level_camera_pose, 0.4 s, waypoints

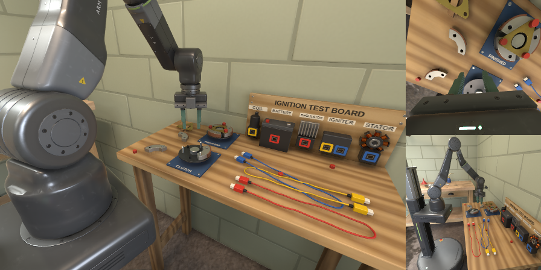R -41 264 640, 0 100 -1, 100 0 4, 42. Camera 354, 0 43 90, 100 -1 0
R490566410500600499600500504042

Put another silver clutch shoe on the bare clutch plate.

R482571427500600500595500531042
